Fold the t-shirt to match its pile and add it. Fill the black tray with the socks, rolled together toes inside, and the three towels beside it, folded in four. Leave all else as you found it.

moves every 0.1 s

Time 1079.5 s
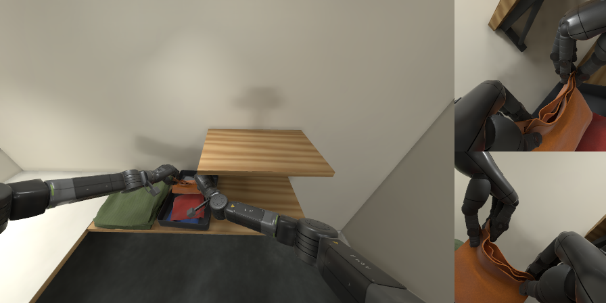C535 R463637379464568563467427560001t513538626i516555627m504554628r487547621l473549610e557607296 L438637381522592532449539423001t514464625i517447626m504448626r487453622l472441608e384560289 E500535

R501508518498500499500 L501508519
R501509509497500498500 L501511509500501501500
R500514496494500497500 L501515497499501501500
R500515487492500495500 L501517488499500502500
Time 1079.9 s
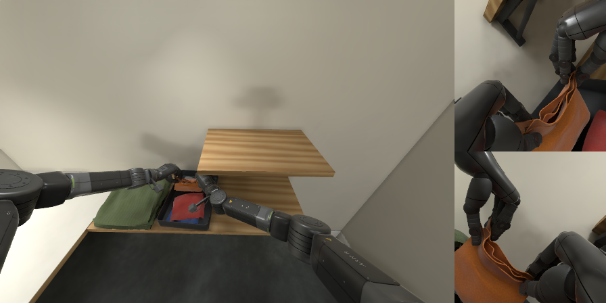C535 R463642383466572560464431563001t513538626i516555627m504554628r487547621l473549610e553605297 L438642385522593531447538424001t514464625i517447626m504448626r487453622l472441608e390561294 E500535

R500514481491500495500 L501516482498500502500
R500513480491500494500 L501513480497500502500
R500512479491500494500 L501512479497501502500
R501511479490500494500 L502512479497501503500
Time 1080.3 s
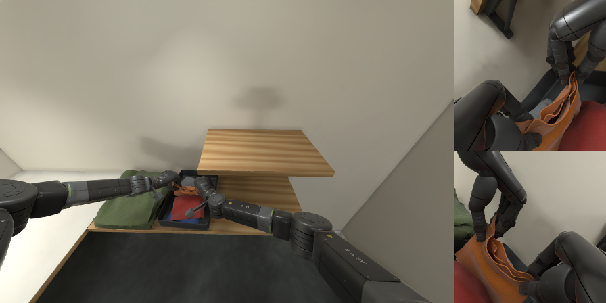C535 R463648376472582550460442571001t513538626i516555627m504554628r487547621l473549610e555604299 L438648378519594528446534423001t514464625i517447626m504448626r487453622l472441608e387565291 E500535

R501512479490500494500e501490507 L501513479497502503500
R500513480489500494500t504530488 L502513480497502502500
R500514481489500494500 L501515481496502502500
R499514482488500494500 L501516482496502503500
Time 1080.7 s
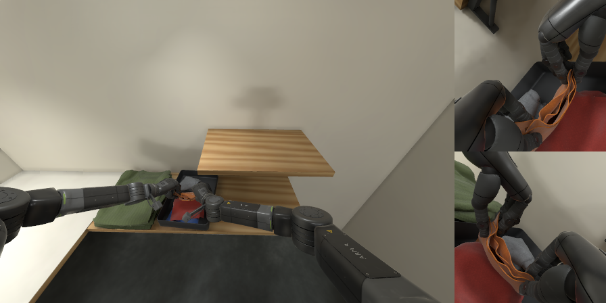C535 R463654368478590538456456578001t513538626i516555627m504554628r487547621l473549610e555600301 L438654371517596523443528423001t514464625i517447626m504448626r487453622l472441608e385567289 E500535

R500515483488500493500 L502516482496502503500
R500515484489500493500 L501516482496502503500
R500514485490500494500 L501513484497502503500
R500511487492500495500 L501511486497501503500
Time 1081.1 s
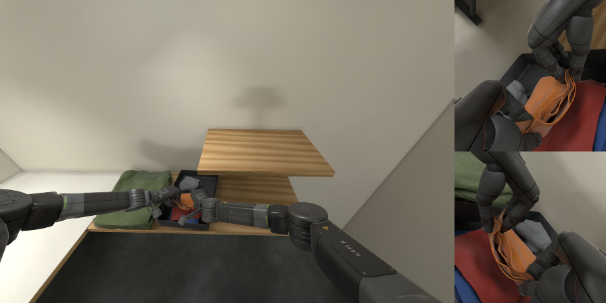C535 R462660362486596525453471583001t513538626i516555627m504554627r487547621l473549610e552598302 L438660365514597518440523423001t514464625i517447626m504448626r487453622l472441608e385568289 E500535

R501508490494500496500 L501509489497501502500
R501505492496500497500 L501506492
R501502496 L501503495
R501500498499500500500 L501501497500500501500
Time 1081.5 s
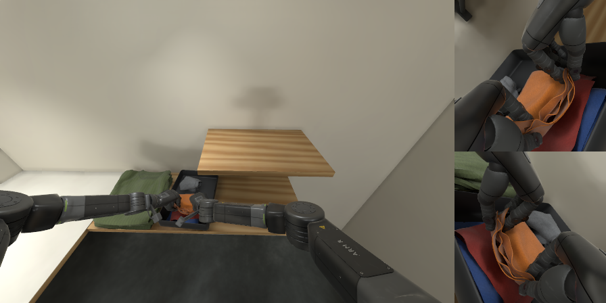C535 R462664358491598518452480585001t513538626i516555626m504554627r487547621l473549610e550598302 L438664361512598515439519423001t515464625i517447626m504449626r487453622l472441608e385569288 E500535

hold
L501498499
hold
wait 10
R502499498502500501500 L500499498501500499500
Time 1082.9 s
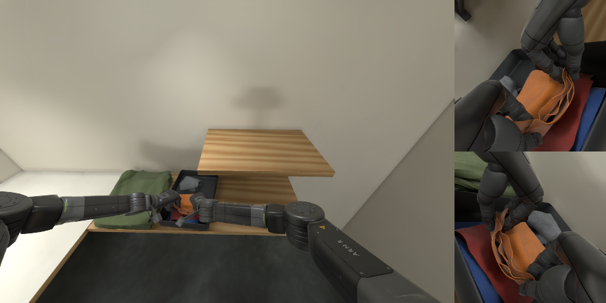C535 R462664358490598517452480585001t513538626i516555626m504554627r487547621l473549610e550598302 L438664361512598515439519423001t515464625i517447626m504449626r487453622l472441608e384569288 E500535

R503499496503500502500t504523491i504488495m501494496r500505501l498504500e504501499 L499499497t502482493i503511496m500502497r499495501l500496501
R503500495503500502500t502503497i504502499m500506498r499517502l498513501 L498500496501500499500t501500498i504495500m500488500r499487501l499488501
R503500496503500501500t501485499i503515500m500521501r500524501l498523501 L498500495501500499500t500516500i502479500m500480501r499477500l500484501
R503501496502500501500t500480499i501516500m500516499r500518500l500518500 L498500495502500499500t500519500i502477500m500477500r500478500l500487500
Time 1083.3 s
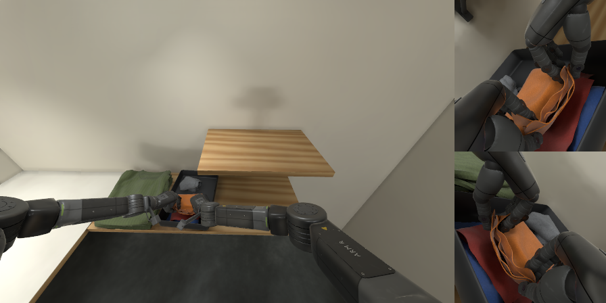C535 R463664357488597521452476584007t515537625i520559626m504561626r487561623l470561611e552599302 L437665360513598516439521423011t515467624i520442626m504438626r486441623l471430610e383571286 E500535

R503500495502500501500t500480499i501517499m500514499r501508498l501510499 L499498496t499520500i501481499m500484499r501486499l501490499
R502499495500500500500t500491499i501508499m500504498r500506499l502507499 L499499496t500509500i501491499m500493499r501490499
R502499496t500498499i500503499 L499499497t500502500l501497500
R503498497498500499500t500501500r500504500 L500499497i500499500
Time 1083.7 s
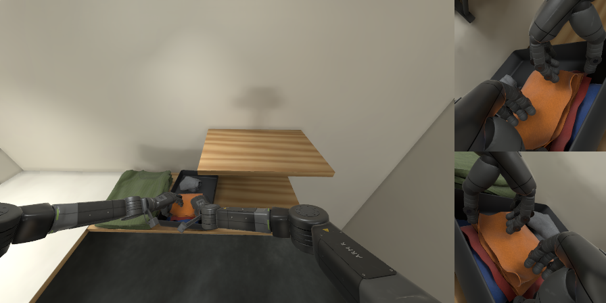C535 R463665356488597522452475584040t515519624i521574625m504573625r487573622l472575610e554600302 L436665359514597518439522424046t515484624i521423625m504423626r487424622l472421609e381572284 E500535

R503499497497500498500i500499500 L500498497499500501500
R502498497496500498500 L499498496498500501500
R502498496 L499498497497500502500
R502498497498500499500 L499499497
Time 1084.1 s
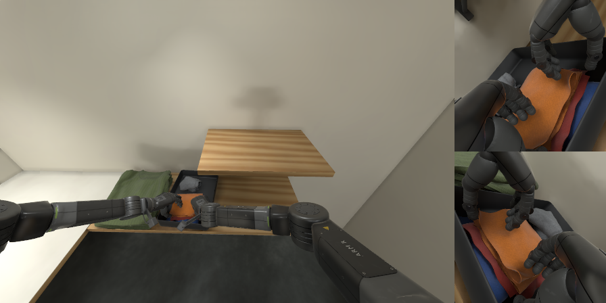C535 R464665354490598517452480585038t515520624i521573625m504573625r487574622l472576610e554598302 L436665358513598515439520423045t515483624i521423626m504423626r487422621l473421609e382570285 E500535

R502499497498500499500 L500498497499500502500
R502498498 L499499496499500501500
R501497498 L499498496499500501500
R501496499
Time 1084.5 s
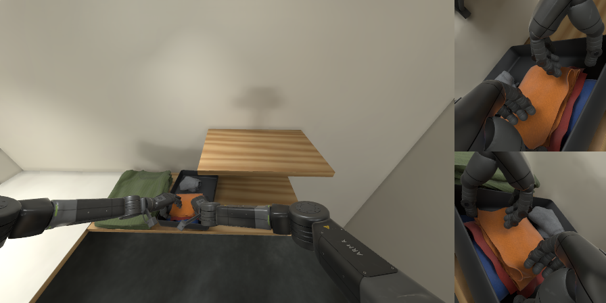C535 R465664354491598516452482586038t515520624i521573625m504573625r487574622l472576610e554598303 L435664357511598514438517423045t515483624i521423626m504423626r487422621l473421609e382568286 E500535

hold
hold
hold
hold
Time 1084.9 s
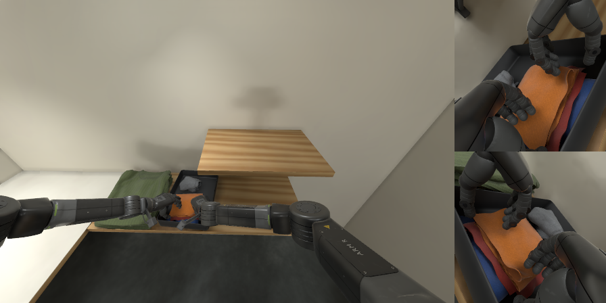C535 R465664354491598516452482586038t515520624i521573625m504573625r487574622l472576610e554597303 L435664356511599513438517423045t515483624i521423626m504423626r487422621l473421609e382568286 E500535

hold
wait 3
R501493499 L498494498
R501487499 L497489497
R502479499 L497481498
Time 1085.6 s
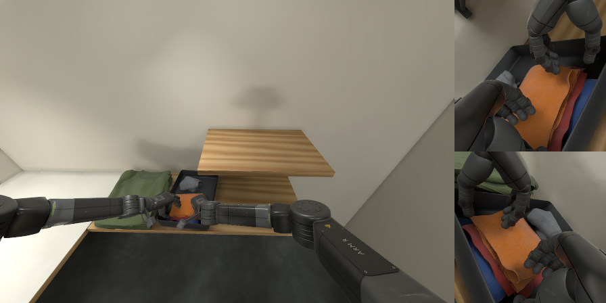C535 R465662354491598516452482586038t515520624i521573625m504573625r487574622l472576610e555596303 L434663356511599513439517423045t515483624i521423626m504423626r487422621l473421609e381566285 E500535

R502476499 L499477498500499500500
R503473499501500500500e506485507 L500473499
R505474499e508485507 L500474498500498500500
R507476498502500501500e511488505 L500474498
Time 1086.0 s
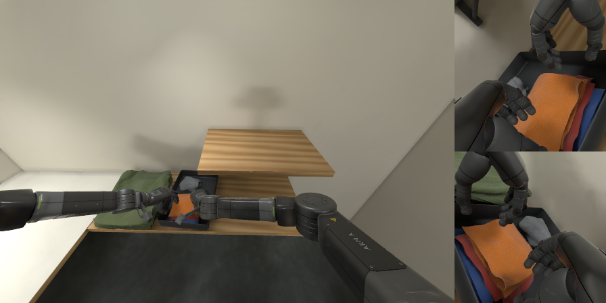C535 R466652354491598517452481585038t515520624i521573625m504573625r487574622l472576610e557591306 L433653356511598514440517422045t515483624i521423626m504423626r487422621l473421609e379558284 E500535

R508477497503500502500 L499476497501499499500
R510478494504500502500 L498476495
R513480492504500502500 L497478492502499498500
R516481489503500502500 L496478490
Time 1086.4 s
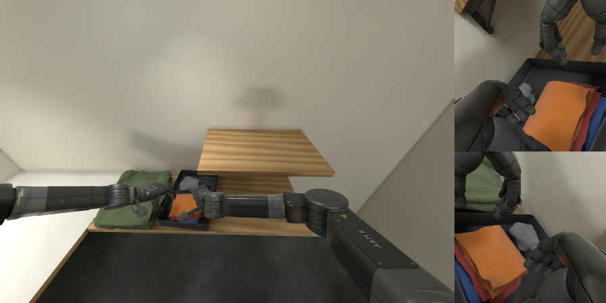C535 R469644352489597521452476584038t515520624i521573625m504573625r487574622l472576610e564589306 L432644354512598516441520422045t515483624i521423626m504423626r487422621l473421609e376552280 E500535

R517482488503500503500 L495479488502500499500
R517484488503500502500 L495481488502500499500
R516488488503500502500 L495485489
R513491490503500501500 L496489491501499499500
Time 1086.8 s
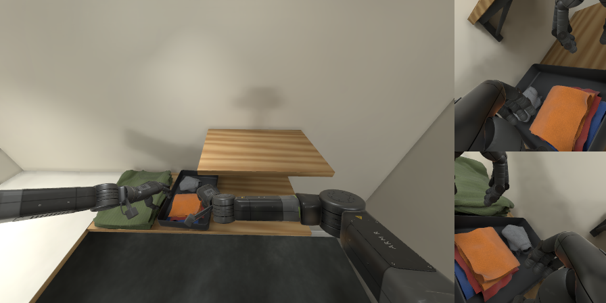C535 R475638348486596525453471583038t515520624i521573625m504573625r487574622l472576610e572589305 L429637351513597518442523422045t515483624i521423626m504423626r487422621l473421609e373548274 E500535

R510494492502500501500 L498492494501500499500
R506496496e505496500 L499496496
R503498498
hold
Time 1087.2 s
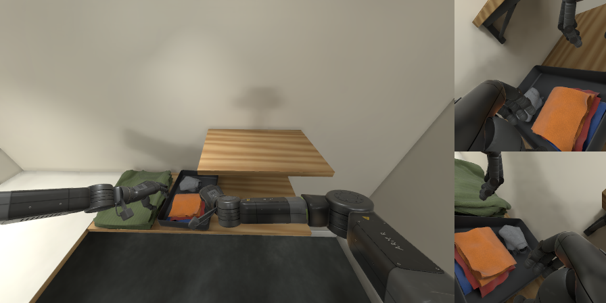C535 R478636346485595527453469583038t515520624i521573625m504573625r487574622l472576610e576588305 L429635349514597519442524422045t515483624i521423626m504423626r487422621l473421609e371547271 E500535

L501499499
hold
hold
R505498496t500497500i500503500m500503500r500503500l500503500 L501498494t500502500i500498500m500497500r500498500l500498500
R511498493t500491500i500509500m500509500r500509500l500509500 L500498490500499500500t500508500i500492500m500492500r500492500l500492500
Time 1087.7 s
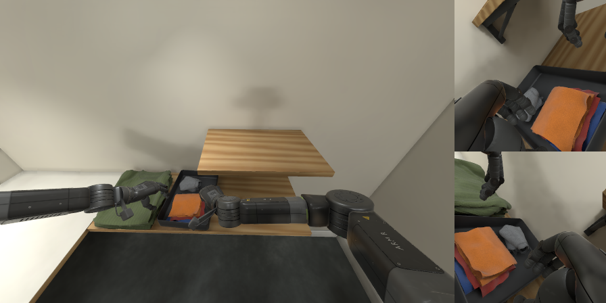C535 R478636346485595527453469583038t515520624i521573625m504573625r487574622l472576610e576588304 L429635349514597519442524422045t515483624i521423626m504423626r487422621l473421609e371547271 E500535

R518499490t500486500i500514500m500514500r500514500l500514499 L499498485t500513500i500487500m500487500r500487500l500488499
R522499487500501500500t500483500i500517500m500517500r500516500l501513498 L498499481500498500500t500517500i500484500m500484500r500484500l500486497
R523498485499501500500t500482500i500517500m500517500r500516500l501512497 L499498479t500518500i500483500m500482500r500486500l500487495
R523498485t500482499i500514500m500517500r500516500l500512495 L499499480501498500500t500517498i500485498m500483499r500484500l500488494
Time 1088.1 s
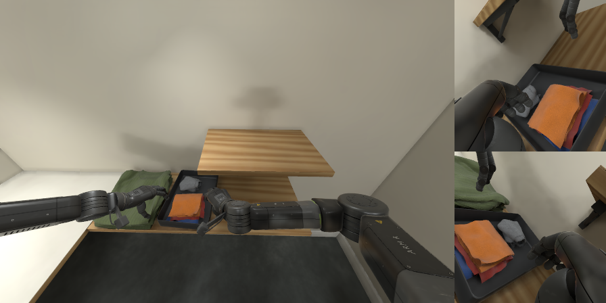C535 R486636341485595527454469583076t515501624i521593626m504593626r487593622l473592608e583589301 L428635342514597519444524421082t515502625i521404626m504405626r487405622l472404607e367550263 E500535

R523499486t500486499i500510500m500514500r500514500l499511495e520495493 L499499481
R523499486500501500500i500507499l499508496e520496492 L498500480500498500500i500496499l500495497e492512476
R522498486i500504499 L499498481r500498500e492511477
R523500485499501499500 L499499481500499500500e493511477
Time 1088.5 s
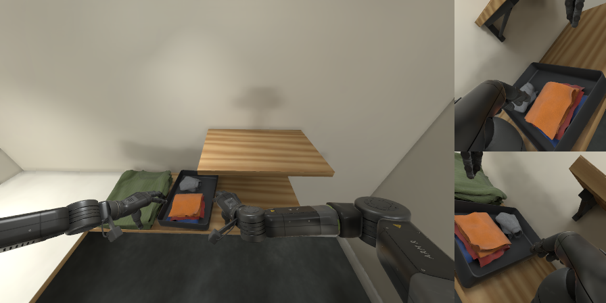C535 R494636336485595527455469584096t515488623i521604625m504606626r487606622l472604603e592587298 L427635335514597520446524420096t515512623i521396625m504394625r487394622l473399604e364555254 E500535

R523500485499501499500 L499499482500499500500e495509479
R522500485 L499499482500498500500e496508480
R522500485499502500500 L499500483500498500500
R522500485 L499500483500498500500
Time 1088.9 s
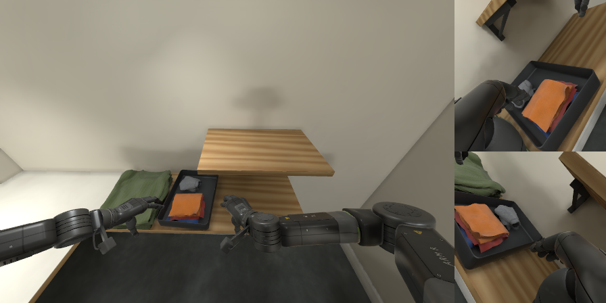C535 R503636330487596526456471585096t515488623i522605624m504606626r487607622l472604602e600587293 L426634328513597521448525418096t515512623i521394624m504394625r487393622l473398604e362557246 E500535

R522500485499502500500 L499502483500498500500
R522501485 L500502483500498500500
R522502484499501499500 L499502484
R522503484499501499500 L499503484500498500500
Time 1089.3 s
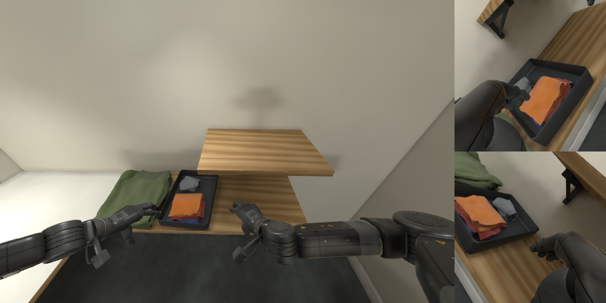C535 R511636324487596525458472586096t515488623i522605624m504606626r487607622l472604602e607587287 L425635322513597521450525417096t515512623i521394624m504394625r487393622l473398603e361560239 E500535

R522504485499502499500e517496484 L499504485e499500488
R521504485499502500500e516495484 L500504485500498500500e500498490
R521504485499502500500 L499505485
R521504485 L499504486500498500500
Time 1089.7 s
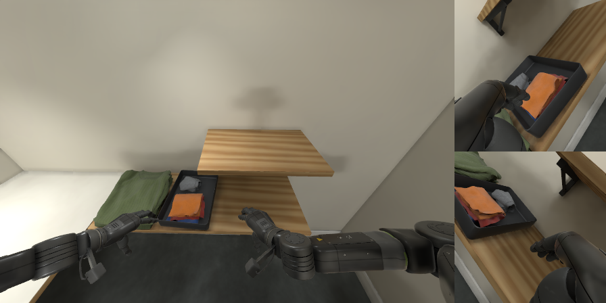C535 R519638318489596525460473587096t515488623i522605624m504606626r487607622l472604602e614586281 L424638316512597521452525416096t515512623i521394624m504394625r487393622l473398603e361560234 E500535

R519504486499501500500 L500504487500498500500
R516503487 L500503489l499498499
R512503491500501500500 L500503492
R509502494500501499500 L500502495500499500500
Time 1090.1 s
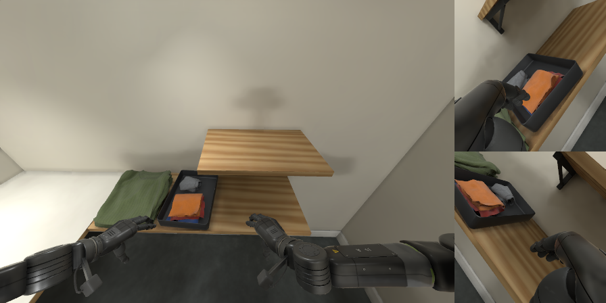C535 R526640313489596524461473588096t515488623i522605624m504606626r487607622l472604602e619585274 L423639311512597522453525415096t515512623i521394624m504394625r487393622l472396603e361560230 E500535

R506501497
hold
hold
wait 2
R500500501
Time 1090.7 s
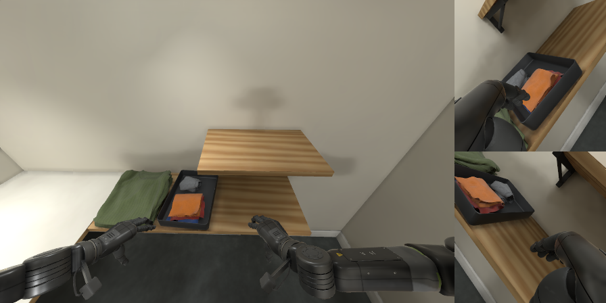C535 R527640312490597524461474588096t515488623i522605624m504606626r487607622l472604602e620585273 L423640311512597522454525415096t515512623i521394624m504394625r487393622l472396602e361560230 E500535

R500501502 L500500501
hold
hold
hold
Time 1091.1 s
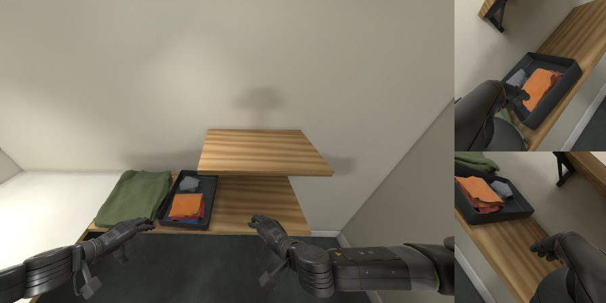C535 R527640313490597524461474588096t515488623i522605624m504606626r487607622l472604602e620585273 L423640311512597522454525415096t515512623i521394624m504394625r487393622l472396602e361560230 E500535

hold
hold
hold
hold
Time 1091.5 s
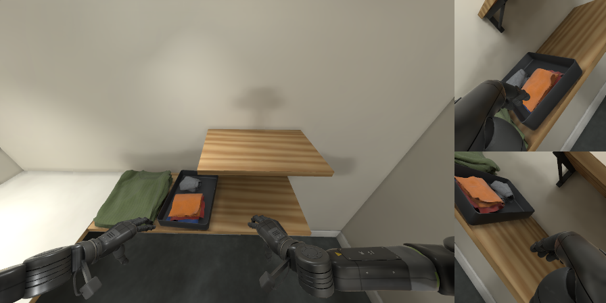C535 R527640313490597524461474588096t515488623i522605624m504606626r487607622l472604602e620585273 L423640311512597522454525415096t515512623i521394624m504394625r487393622l472396602e361560230 E500535

hold
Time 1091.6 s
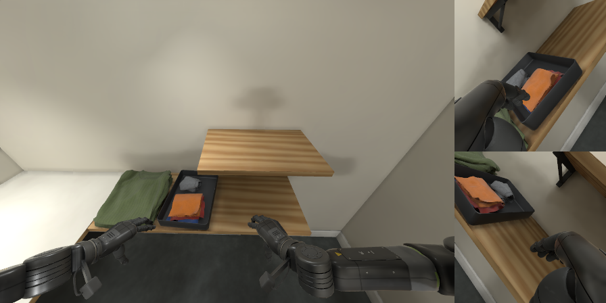C535 R527640313490597524461474588096t515488623i522605624m504606626r487607622l472604602e620585273 L423640311512597522454525415096t515512623i521394624m504394625r487393622l472396602e361560230 E500535

hold
hold
hold
hold
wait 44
done
